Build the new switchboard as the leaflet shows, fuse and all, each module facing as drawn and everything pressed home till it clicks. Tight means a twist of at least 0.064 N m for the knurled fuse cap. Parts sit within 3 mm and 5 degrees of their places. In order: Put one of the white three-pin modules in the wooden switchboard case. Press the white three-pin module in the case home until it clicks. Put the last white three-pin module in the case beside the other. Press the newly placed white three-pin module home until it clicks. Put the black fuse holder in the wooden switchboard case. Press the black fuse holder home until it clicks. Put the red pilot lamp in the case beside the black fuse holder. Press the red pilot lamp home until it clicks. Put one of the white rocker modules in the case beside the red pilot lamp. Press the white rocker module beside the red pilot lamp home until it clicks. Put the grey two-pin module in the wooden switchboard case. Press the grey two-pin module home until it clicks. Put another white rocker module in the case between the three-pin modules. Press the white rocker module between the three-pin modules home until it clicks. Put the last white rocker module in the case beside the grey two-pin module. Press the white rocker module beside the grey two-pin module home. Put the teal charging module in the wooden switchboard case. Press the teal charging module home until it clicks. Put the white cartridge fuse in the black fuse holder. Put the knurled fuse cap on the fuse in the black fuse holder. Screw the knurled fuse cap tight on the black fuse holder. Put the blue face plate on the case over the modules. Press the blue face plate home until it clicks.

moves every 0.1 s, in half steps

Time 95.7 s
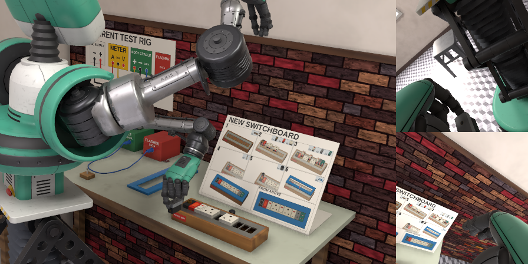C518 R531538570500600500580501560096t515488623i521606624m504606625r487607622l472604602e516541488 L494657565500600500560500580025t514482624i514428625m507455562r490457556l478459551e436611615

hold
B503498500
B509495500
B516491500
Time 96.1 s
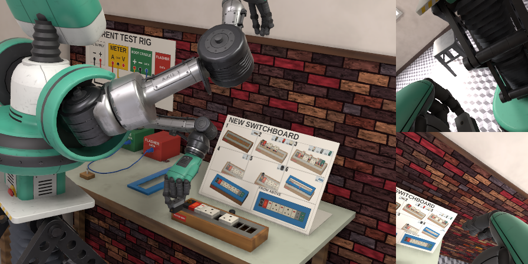C518 R533537570500600500580500560096t515488623i521606624m504606625r487607622l472604602e518541489 L496657565501600500560500580025t514482624i514428625m507455562r490457556l478459551e437611615

B522488500
B527485500
B532482500
B535480501
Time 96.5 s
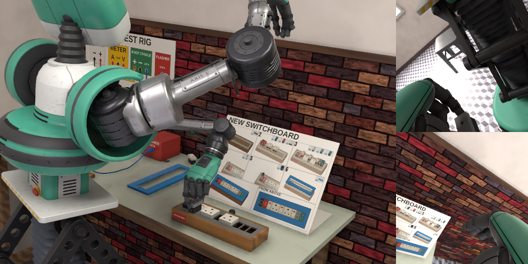C518 R548538572500600500580500560096t515488623i521606624m504606625r487607622l472604602e530541490 L511657567501600500560500580025t514482624i514428625m507455562r490457556l478459551e450611617

B537479501
B538479500
Lt503480496 B539479500
B537479500
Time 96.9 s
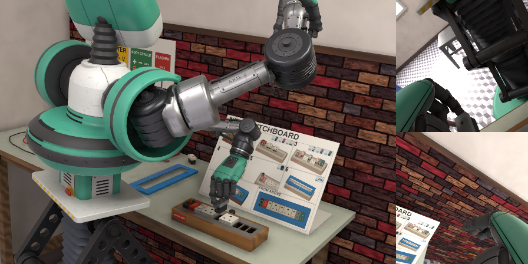C518 R567538575499600500580501560096t515488623i521606624m504606625r487607622l472604602e549541493 L529657569500600500560500580025t514482624i514428625m507455562r490457556l478459551e468611619

B534481500
B530483500
B526486500
B520489500
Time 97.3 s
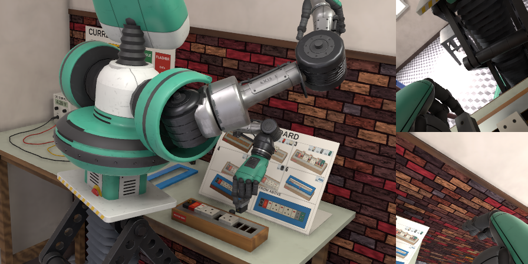C518 R581538577499600500580501560096t515488623i521606624m504606625r487607622l472604602e564541495 L544658571500600500560500580025t515482624i514429625m507455562r490457556l478459551e483611621

B514492500
B508495500
hold
hold
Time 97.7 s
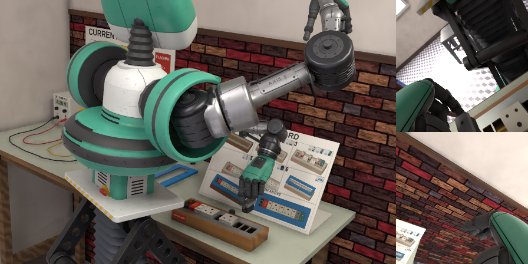C518 R584538577499600500580501560096t515488623i521606624m504606625r487607622l472604602e569541496 L547658572500600500560500580025t515482624i514429625m507455562r490457556l478459551e488611622

hold
hold
hold
hold
